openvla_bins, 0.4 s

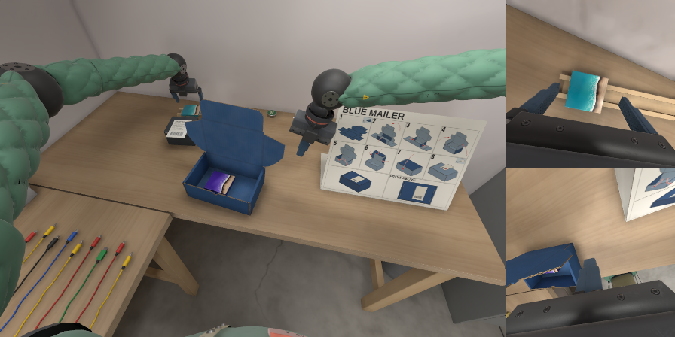R 144 -51 661, -16 61 77, 92 37 -10, 0. L -306 -332 1063, 1 37 93, 100 3 -3, 110. Base. Head 2 48. Camera 657, 0 -66 -75

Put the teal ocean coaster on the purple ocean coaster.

128 128 128 128 128 128 0 128 150 154 128 129 129 255 128 128 128 128 128
